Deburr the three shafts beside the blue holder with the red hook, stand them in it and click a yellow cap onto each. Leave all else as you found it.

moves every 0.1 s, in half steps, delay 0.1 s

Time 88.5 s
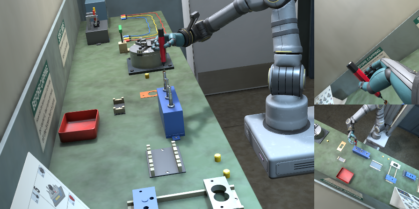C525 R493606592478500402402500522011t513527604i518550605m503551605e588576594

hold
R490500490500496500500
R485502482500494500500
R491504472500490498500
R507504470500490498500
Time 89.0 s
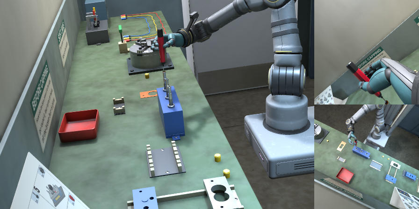C525 R492606591480500402402500520011t513527604i518550605m503551605e588576595

R521504475500490500500
R528502487500490500500
R524500505500488500500
R517498525500488500500
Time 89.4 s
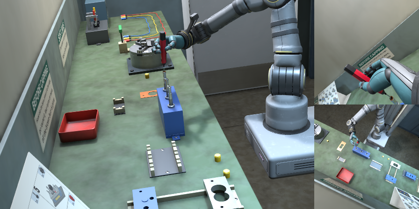C525 R494607587485500401401500515011t512527604i518550605m503551605e587575594

R505496542500488500500
R492498554500488500500t504513496m501493498
R476500551500488500500
R465502541500490500500
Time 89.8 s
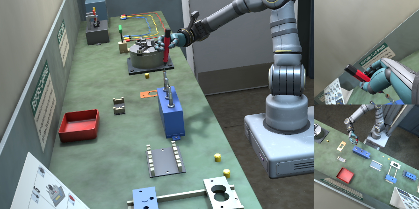C525 R496606592492500400400500508011t511528604i518549605m503552605e588578600

R459504525500490498500
R458504509500490498500
R466502493500490498500t501512496m500496498
R475500479500490500500i499496499
